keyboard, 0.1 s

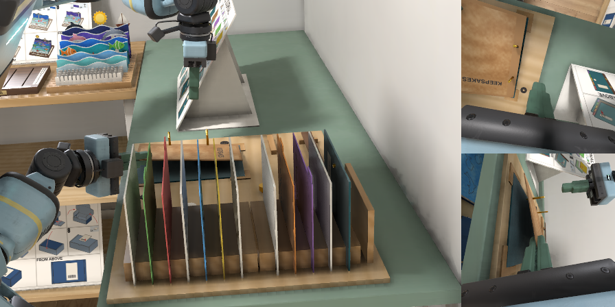R -200 577 1388, 75 17 64, 6 -98 18, 1. L -106 510 1574, -9 100 -1, -6 0 100, 0. Base. Camera 628, -2 38 92, 100 5 0

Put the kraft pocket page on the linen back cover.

R> z40
